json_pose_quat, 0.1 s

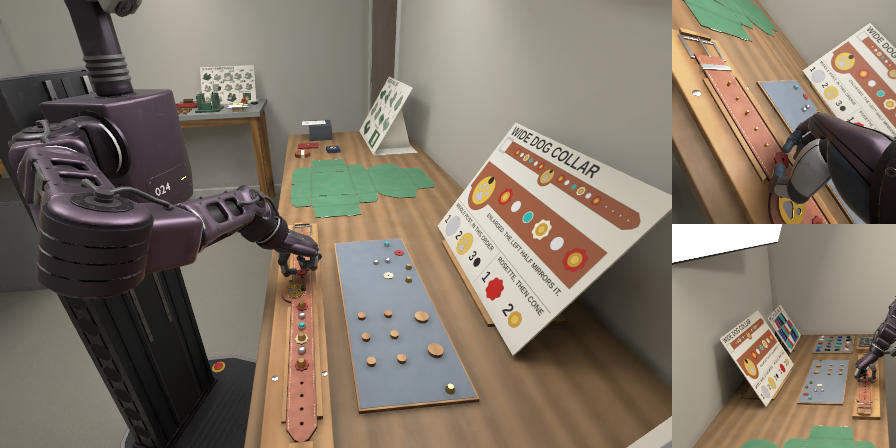R 395 -9 910, 0 0 -100, 74 67 0, 9, tips 14 24 91, 15 53 92, 6 36 57, -8 35 51, -18 34 46. Camera 642 -545 1339, -26 84 -48, 96 28 -4
{"arm": {"position": [0.395, -0.009, 0.910], "rotation": [0.001, 0.405, 0.914, -0.001], "gripper": 0.009, "thumb": [0.014, 0.024, 0.091], "index": [0.015, 0.053, 0.092], "middle": [0.006, 0.036, 0.057], "ring": [-0.008, 0.035, 0.051], "little": [-0.018, 0.034, 0.046]}}

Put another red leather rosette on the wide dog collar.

{"arm": {"position": [0.396, -0.009, 0.907], "rotation": [0.001, 0.413, 0.911, -0.002], "gripper": 0.000, "thumb": [0.014, 0.026, 0.090], "index": [0.015, 0.050, 0.091]}}
